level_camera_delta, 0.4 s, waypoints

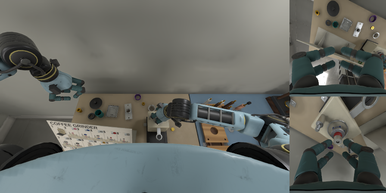R 72 573 195, -26 93 24, -68 0 -73, 25, tips 18 -21 131, 19 21 131, -19 20 131, -19 -20 131. L -298 397 216, 0 100 0, 94 0 34, 11, tips 19 14 109, 19 -13 109, -19 -13 109, -19 13 109. Base. Head 0 62. Camera 1524, 0 88 47, 100 0 0

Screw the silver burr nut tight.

R498494486502390507499t500500500i500501500m500500500r500501500 L500500500500500500499t500500499i500500500m500500500r500500500 B500500500 E500500
